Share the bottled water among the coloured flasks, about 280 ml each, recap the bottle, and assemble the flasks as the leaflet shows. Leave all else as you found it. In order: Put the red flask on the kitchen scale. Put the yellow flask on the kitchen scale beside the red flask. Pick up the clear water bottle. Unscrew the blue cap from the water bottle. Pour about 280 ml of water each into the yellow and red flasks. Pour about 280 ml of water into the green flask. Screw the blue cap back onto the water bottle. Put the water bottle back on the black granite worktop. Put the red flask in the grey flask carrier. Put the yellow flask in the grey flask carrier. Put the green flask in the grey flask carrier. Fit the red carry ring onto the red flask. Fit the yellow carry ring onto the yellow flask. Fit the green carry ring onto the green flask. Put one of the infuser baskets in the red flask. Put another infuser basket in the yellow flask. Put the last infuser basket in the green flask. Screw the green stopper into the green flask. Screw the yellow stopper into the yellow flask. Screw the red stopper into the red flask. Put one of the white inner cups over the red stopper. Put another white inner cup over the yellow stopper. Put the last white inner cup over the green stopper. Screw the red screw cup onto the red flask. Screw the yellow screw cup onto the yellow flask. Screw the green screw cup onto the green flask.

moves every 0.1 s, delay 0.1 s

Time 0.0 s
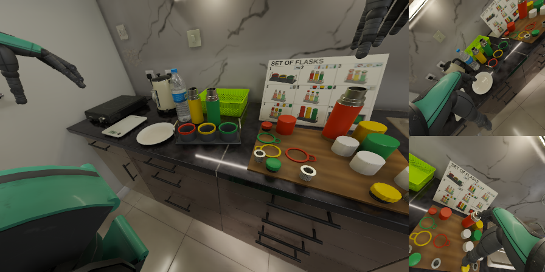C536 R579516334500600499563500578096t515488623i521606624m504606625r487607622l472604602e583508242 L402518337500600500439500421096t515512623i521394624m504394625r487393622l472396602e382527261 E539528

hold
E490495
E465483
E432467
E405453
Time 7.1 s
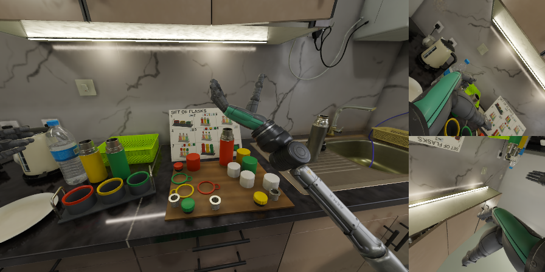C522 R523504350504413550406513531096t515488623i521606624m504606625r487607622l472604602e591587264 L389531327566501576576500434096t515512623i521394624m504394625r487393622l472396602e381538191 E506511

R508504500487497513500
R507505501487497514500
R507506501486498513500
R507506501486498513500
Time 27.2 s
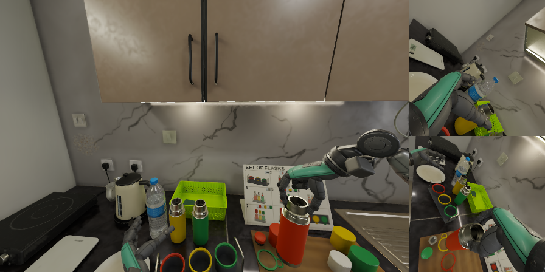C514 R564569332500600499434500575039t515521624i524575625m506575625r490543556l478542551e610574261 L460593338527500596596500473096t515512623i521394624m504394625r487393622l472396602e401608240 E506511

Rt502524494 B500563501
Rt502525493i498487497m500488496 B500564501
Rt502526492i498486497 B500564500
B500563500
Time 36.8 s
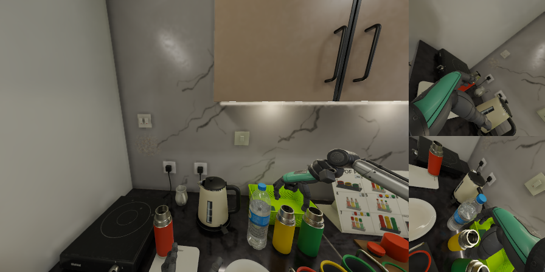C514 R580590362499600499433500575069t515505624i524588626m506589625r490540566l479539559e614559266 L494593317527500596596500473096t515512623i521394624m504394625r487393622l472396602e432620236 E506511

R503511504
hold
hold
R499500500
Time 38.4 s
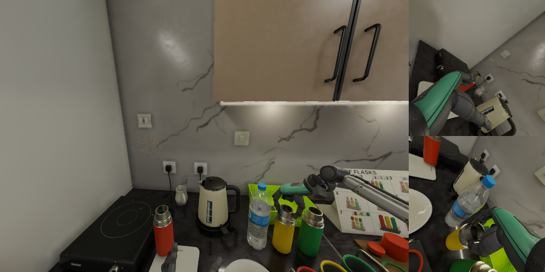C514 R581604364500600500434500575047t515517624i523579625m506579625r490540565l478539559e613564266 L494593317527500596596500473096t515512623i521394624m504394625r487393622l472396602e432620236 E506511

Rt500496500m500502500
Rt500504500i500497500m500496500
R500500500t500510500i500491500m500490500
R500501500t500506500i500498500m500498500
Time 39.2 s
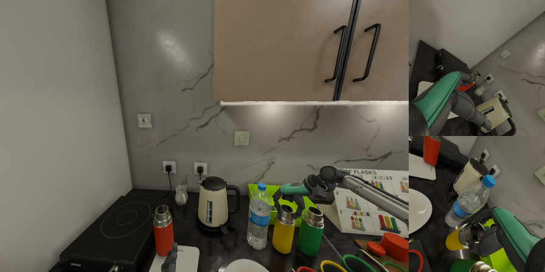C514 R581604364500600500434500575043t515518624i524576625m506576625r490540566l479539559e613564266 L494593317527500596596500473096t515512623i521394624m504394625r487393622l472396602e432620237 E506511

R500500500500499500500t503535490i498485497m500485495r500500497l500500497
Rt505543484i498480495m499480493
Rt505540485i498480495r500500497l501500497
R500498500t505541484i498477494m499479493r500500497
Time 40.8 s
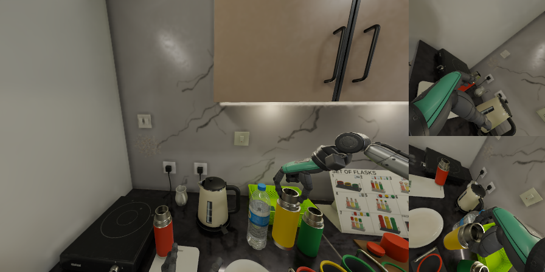C514 R565574345500600500433500574039t515520624i524575626m506574625r490542556l478542551e619555260 L494594317527500596596500473096t515512623i521394624m504394625r487393622l472396602e432620237 E506511

R442500505e482500528
R443500511e477499532
R445499514e472499534
R445499513t502528492i499486497m500487496e469499533
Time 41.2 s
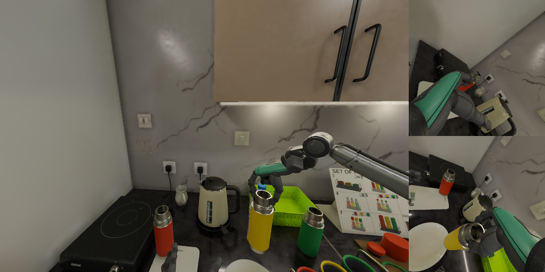C514 R541574347500600499433500574039t515520624i524575626m506574625r490543556l478542551e609555273 L494594317527500596596500473096t515512623i521394624m504394625r487393622l472396602e432620236 E506511

R444498509t502527493m500488496e468497530
R444499505e468496527
R443499500t502525493i498487497
R443499495
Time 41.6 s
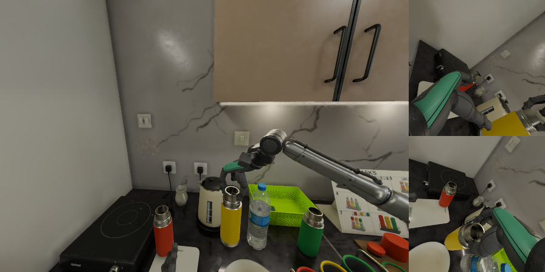C514 R517574351500600499433500574039t515520624i524575626m506574625r490543556l478542551e595553285 L494593317527500596596500473096t515512623i521394624m504394625r487393622l472396602e432620236 E506511

R444498491t502524494i499488498m500489497
R445499487t502525494
R446499485t502525493
R446499484e463492513
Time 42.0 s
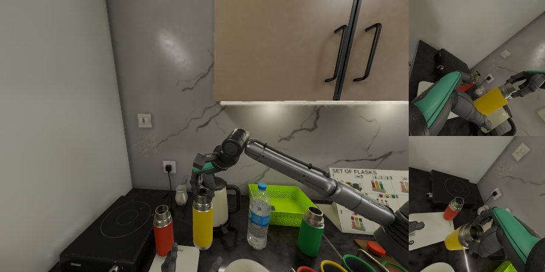C514 R493573347500600500433500574039t515520624i524575626m506574625r490543556l478542551e580551293 L494593317527500596596500473096t515512623i521394624m504394625r487393622l472396602e432620236 E506511

R447499481t502524494e465491510
R449500478
R454510476
R461522477
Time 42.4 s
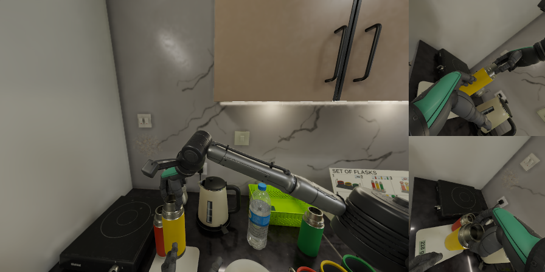C514 R471574338500600500433500574039t515520624i524575626m506574625r490543556l478542551e565549297 L494593317527500596596500473096t515512623i521394624m504394625r487393622l472396602e432620236 E506511

R475537484
R488546492
R497541498
R500528500e501510499
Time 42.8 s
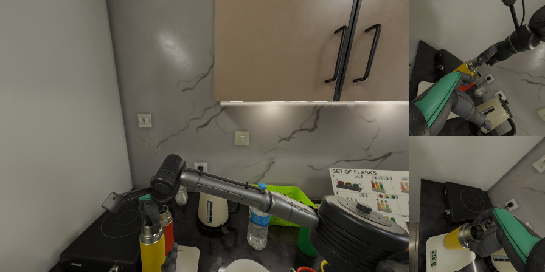C514 R461591333500600500433500574039t515520624i524575626m506574626r490543556l478542551e561557296 L494593317527500596596500473096t515512623i521394624m504394625r487393622l472396602e432620236 E506511

R501513500t502523494
hold
R500499499
hold
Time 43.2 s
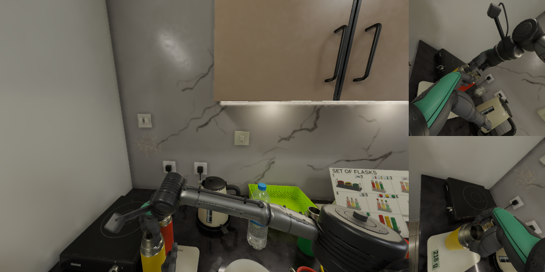C514 R461596333500600500433500574039t515520624i524575626m506574626r490543556l478542551e561558296 L494593317527500596596500473096t515512623i521394624m504394625r487393622l472396602e432620236 E506511

hold
R501503501
R501507501
R501509501501501499500
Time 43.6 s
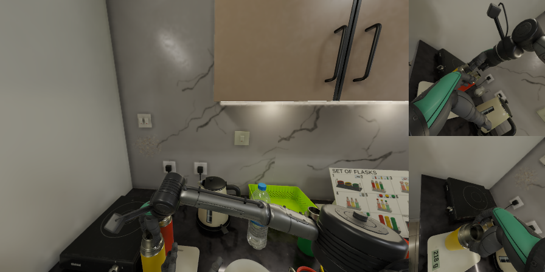C514 R461597333500600500433500574039t515520624i524575626m506574626r490543556l478542551e561559296 L494593317527500596596500473096t515512623i521394624m504394625r487393622l472396602e432620236 E506511

R501508501
hold
hold
hold
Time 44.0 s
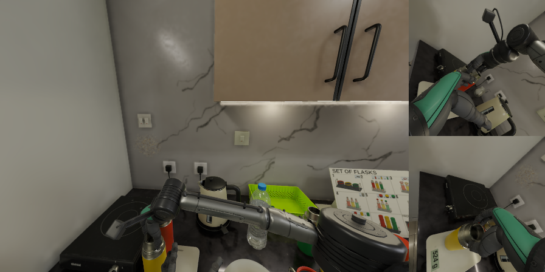C514 R462600333500600501433500574039t515520624i524575626m506574626r490543556l478542551e561560296 L494593317527500596596500473096t515512623i521394624m504394625r487393622l472396602e432620237 E506511

hold
Rt501512498i499494499m500494499
Rt500500501i500499500m500499500
Rt500499500i500501500m500501500
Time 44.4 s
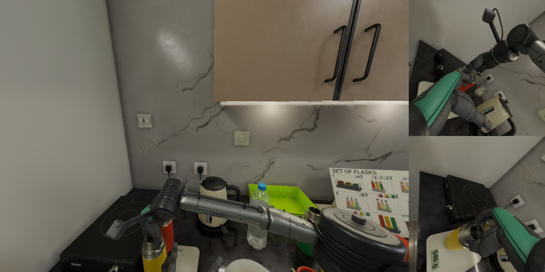C514 R462600333500600501433500574040t515520624i524575626m506574626r490543556l478542551e561560296 L494593317527500596596500473096t515512623i521394624m504394625r487393622l472396602e432620237 E506511

Rt500499500i500502500m500502500
Rt500499499i500503500m500503500
R500499500t500498500i500503500m500503500
R500491500t500493500i500506500m500508500r500498504l500500502
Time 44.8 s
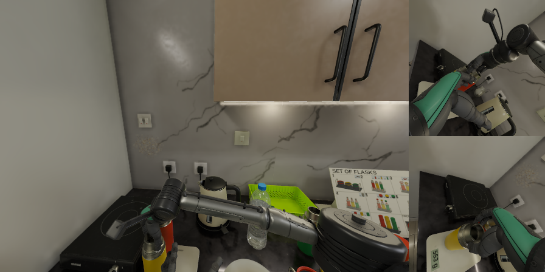C514 R462600333501600501433500575045t515517624i524577626m506576626r490543556l478542551e561560296 L494593317527500596596500473096t515512623i521394624m504394625r487393622l472396602e432620236 E506511

R501480500t500495500i500504500m500506500l500499503
R508468498m500503500r500498507l501497504
R517460495l501498505
R529460492i499500500l500500503
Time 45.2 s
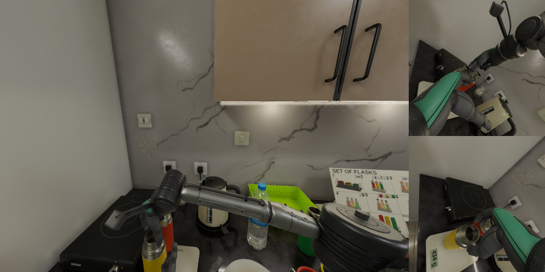C514 R464590333500600501433500575055t515512624i524582626m506582626r490541561l478540555e564555296 L494593317527500596596500473096t515512623i521394624m504394625r487393622l472396602e432620236 E506511

R538466490r500500502l500500503e534486495
R544472488r500500502e538489492
R547477487r500500502l501499502e542493488
R549482487r500500502
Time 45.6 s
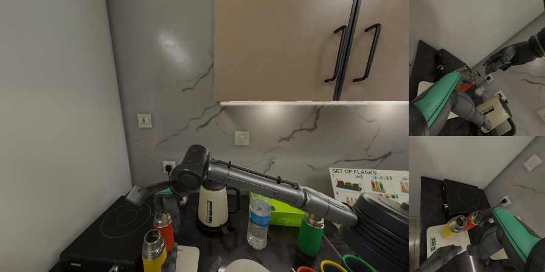C514 R480576328500600501433499575055t515512624i523582626m506582626r490541564l478539558e580551293 L494593317527500596596500473096t515512623i521394624m504394625r487393622l472396602e432620236 E506511

R550484487
R550485487
R550486487
R550486487
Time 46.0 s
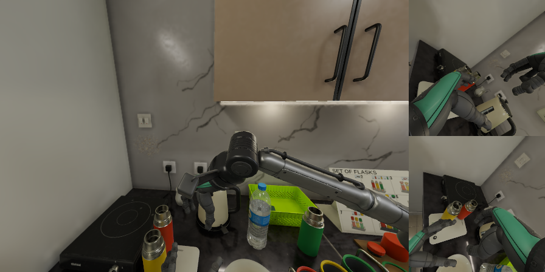C514 R499570323500600501433499575055t515512624i523582626m506582626r490540566l479539559e594550286 L494593317527500596596500473096t515512623i521394624m504394625r487393622l472396602e432620236 E506511

R550486487e538496468
R550486487
R550485486
R548486487
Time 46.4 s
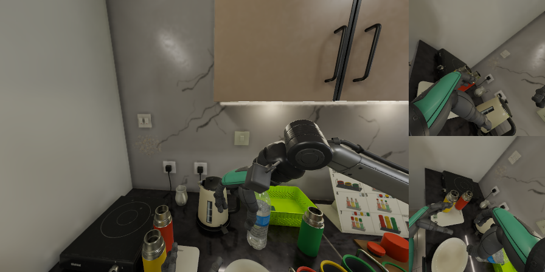C514 R523563317500600501433499575055t515512624i523582626m506582626r490541566l479539559e613549269 L494593317527500596596500473096t515512623i521394624m504394625r487393622l472396602e432620236 E506511

R545487488
R535490491
R524493494
R512497497
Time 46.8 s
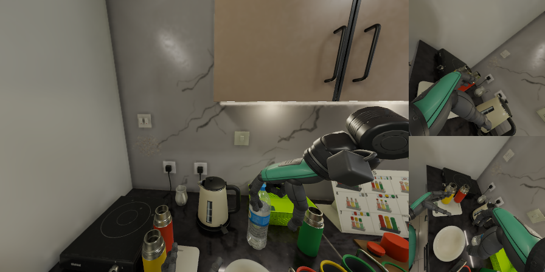C514 R539558313500600501433499575055t515512624i523582626m506582626r490541566l479539559e621549256 L494593317527500596596500473096t515512623i521394624m504394625r487393622l472396602e432620237 E506511

hold
hold
hold
B500499500
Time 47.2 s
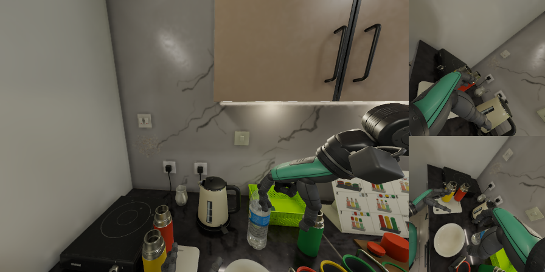C514 R542558312500600501433500575055t515512624i523582626m506582626r490541566l479539559e622549255 L494593317527500596596500473096t515512623i521394624m504394625r487393622l472396602e432620236 E506511

R500499500 B501492499
B502481497
B503474495
B503476495
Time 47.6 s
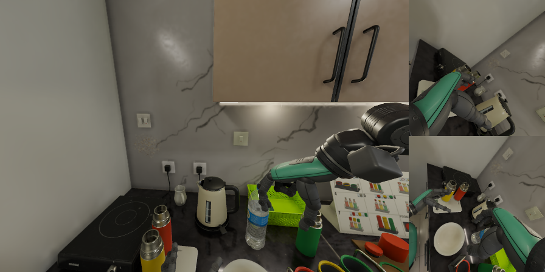C514 R542557312501600501433500575055t515512624i523582626m506582626r490541566l479539559e625549255 L495593317527500596596500473096t515512623i521394624m504394625r487393622l472396602e436620237 E506511

B502487497
hold
hold
L495503506500504499500 B500500500
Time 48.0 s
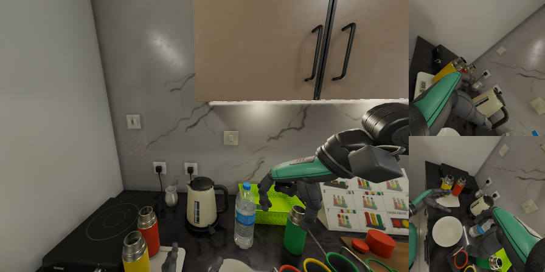C514 R541558312500600501434499575055t515512624i523582626m506582626r490541566l479539559e620549255 L494593317527500596596501473096t515512623i521394624m504394625r487393622l472396602e430620236 E506511

L507506514500509500500
L518510523500514501500
L520514528500517500500
L515515531500519500500
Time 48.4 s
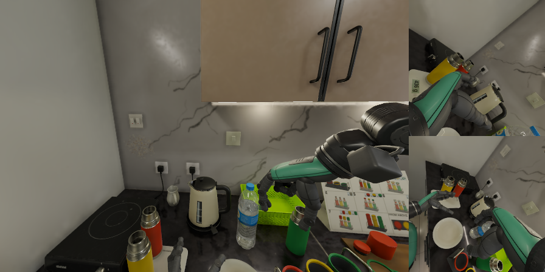C514 R541557312500600501434500575055t515512624i523582626m506582626r490541566l479539559e621549255 L499597324541500591591501459096t515512623i521394624m504394625r487393622l472396602e426618241 E506511

R496499500 L512515531500519500500
L513515532500520500500e481490524
L516515532500520500500
L518515533500520500500e491492517
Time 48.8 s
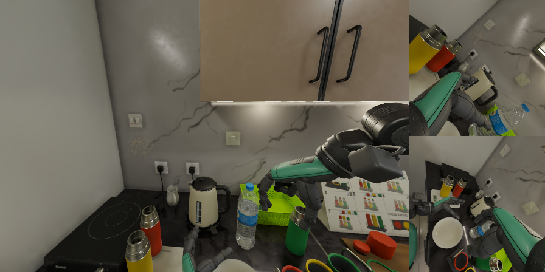C514 R542557312501600501433500575055t515512624i523582626m506582626r490541566l479539559e622549255 L507603337565499576576500435096t515512623i521394624m504394625r487393622l472396602e420614251 E506511

L518515533499520501500e499497510
L517515532499519501500e505499509
L516515532500519500500e511501509
L516514533500520500500e516502511
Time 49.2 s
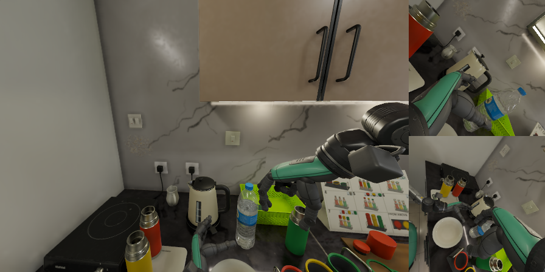C514 R542557312500600501433500575055t515512624i523582626m506582626r490541566l479539559e622549255 L514609348582500558558500418096t515512623i521394624m504394625r487393622l472396602e420614254 E506511

L517516533500520500500e521502514
L517515534500519500500e527502518
L517515532500518501500
L515512526500515501500e526495523
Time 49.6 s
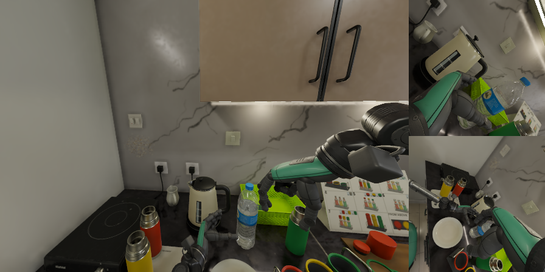C514 R542557312500600501433500575055t515512624i523582626m506582626r490541566l479539559e622549255 L522616363596499529529500404096t515512623i521394624m504394625r487393622l472396602e433615262 E506511

L511509519500511500500e516492522
L505504510500506500500e507494514
hold
hold
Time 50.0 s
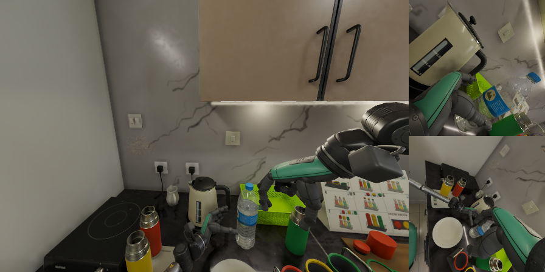C514 R542557312500600501433500575055t515512624i523582626m506582626r490541566l479539559e622548255 L526619369599499515515500401096t515512623i521394624m504394625r487393622l472396602e438613268 E506511

hold
L508500500
L516500500
L526500501e517497507
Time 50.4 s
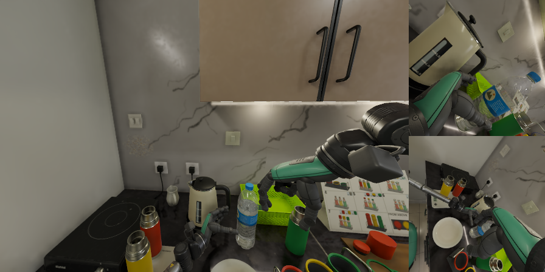C514 R542557312500600501433500575055t515512624i523582626m506582626r490541566l479539559e622549255 L528619370599499515515500401096t515512623i521394624m504394625r487393622l472396602e441613268 E506511

L533500502e523496509
L535499504e528495509
L532499504e528494508
L525498505e524494506
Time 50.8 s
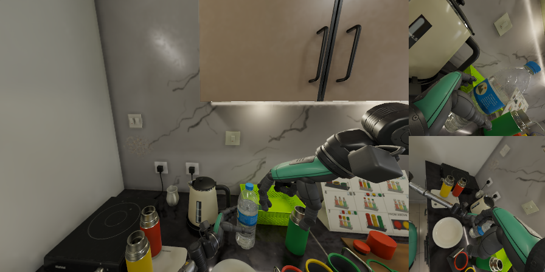C514 R542557312500600501433500575055t515512624i523582626m506582626r490541566l479539559e622548255 L542619371599499515515500401096t515512623i521394624m504394625r487393622l472396602e451610272 E506511

L518500503e518495504
L510500501e510497502
Le503499501
hold
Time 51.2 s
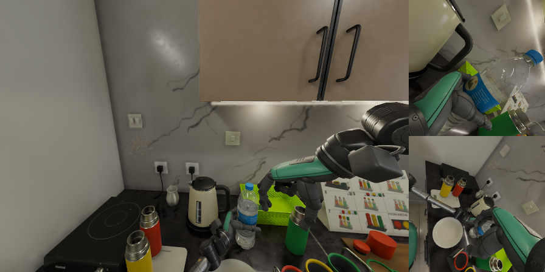C514 R542557312500600501433500575055t515512624i523582626m506582626r490541566l479539559e622549255 L548619372599499515515500401096t515512623i521394624m504394625r487393622l472396602e457609273 E506511

hold
L500500500500499500500t500498501m500503500r500503500l500502501
L500500500t500496501m500505500r500505500l500503502
Lt500496501m500505500r500505500
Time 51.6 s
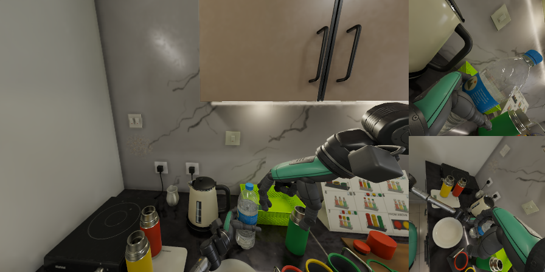C514 R542557312500600501433500575055t515512624i523582626m506582626r490541566l479539559e622549255 L548619372599499516516500401096t515511623i521394624m504395625r488395622l472397603e457609273 E506511

Lt500494501m500505500r500505500
Lt500494500m500505500r500505500l500503502
Lt500495500m500505500r500505500l500503502
Lt500496500m500505500r500505500l500503502
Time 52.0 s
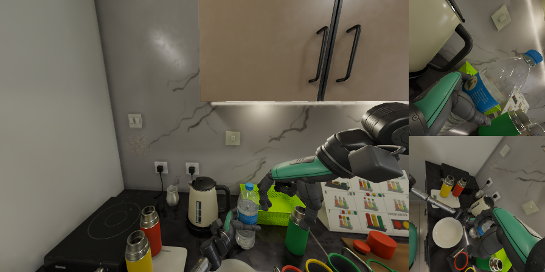C514 R542557312500600501433500575055t515512624i523582626m506582626r490541566l479539559e622549255 L548619372599500516516500401091t515504624i521394624m504402625r488401622l472400605e457609273 E506511

Lt500495500m500505500r500505500l500503502
Lt500495500m500505500r500505500l501500500
Lt499500500m500505500r500505500
Lm500505500r500505500l500499499
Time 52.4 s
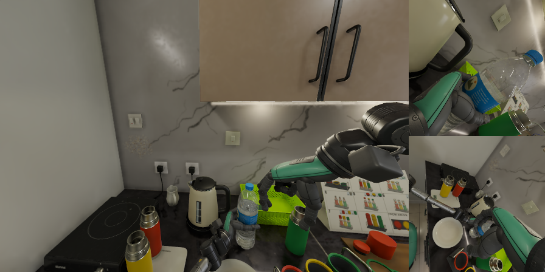C514 R542557312500600501433500575055t515512624i523582626m506582626r490541566l479539559e622549255 L548619372599500516516500401083t516499624i521394624m504408625r488408622l472402606e457609273 E506511

L504500501500500501500m500505500r500505500
L508500501m500505500r500505500e503496505
L507500500t500499500m500505500r500505500e503496504
Lm500505500r500505500e502498502
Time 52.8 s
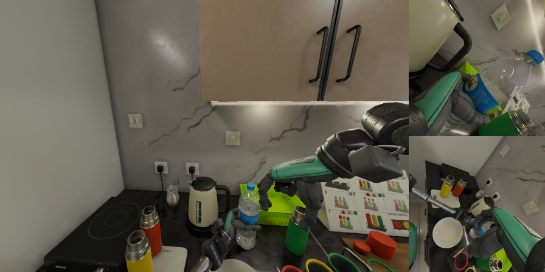C514 R542557312500600501433500575055t515512624i523582626m506582626r490541566l479539559e622548255 L550619372599500516516501401084t515503624i521394624m504414625r488414622l473403606e458608274 E506511

Lm500505500r500505500
Lm500505500r500505500
Lm500505500r500505500
Lt500496501i500501500m499500500r500493500l499501501
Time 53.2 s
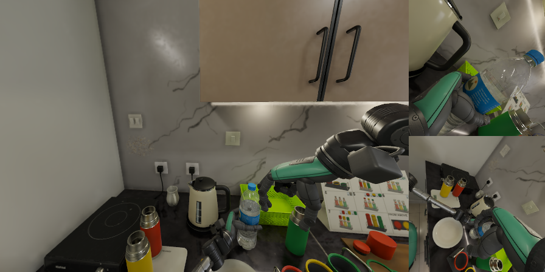C514 R542558312500600501433500575055t515512624i523582626m506582626r490541566l479539559e622549255 L550619372599501516516501401081t515503624i521394624m504419625r488418622l473404606e458608274 E506511

L500499500500500500500t500479501i500509503m500503499l499502501
L495495498500498500500t501461498i499518504m500507498
L488490495500495500500t502453493i499524504m501513497l500502501
L479481491500492500500t503460493m501517496r500505500l501503501
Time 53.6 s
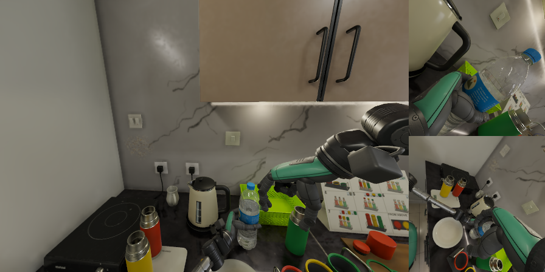C514 R542558312500600501433500575055t515512624i523582626m506582626r490541566l479539559e622549255 L549619372598501518518500402068t514493625i520400626m504418625r488412622l472405607e455610271 E506511

L471470487501489500500t506460492i500520503m501519496r500506500l501504502
L466463483501487500500t508462492m501518495r500506500l500502501
L463462482501487499500l500505502e480513473
L463463483501486499500m500518495r500498500l500503501e484510474
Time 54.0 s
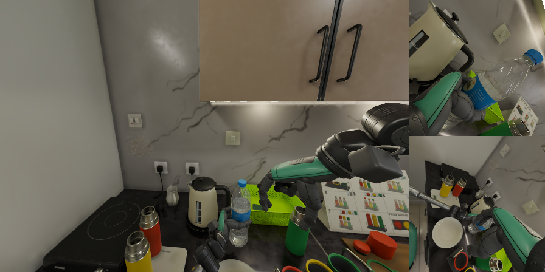C514 R542557312500600500433500575055t515512624i523582626m506582626r490541566l479539559e622549255 L536608367594501535535501406055t513486624i520410628m504422625r488417622l473409609e446616260 E506511

L464464483500486500500
L464464484500486500500e488505479
L464464484501486500500r500501500e481502488
L464464483501486499500e474499497
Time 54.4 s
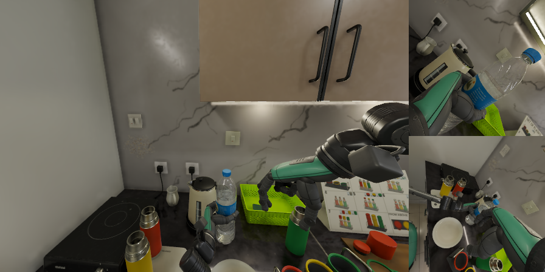C514 R542557312500600500433500575055t515512624i523582626m506582626r490541566l479539559e622549255 L519595360584502554554500416055t514486624i520410628m503422625r488415622l473411609e440619251 E506511

L464464483501486499500e479499497
L465466484501486500500t506466493r500499500l499501500e490500493
L469469486501487500500e498501492
L477475489500490500500
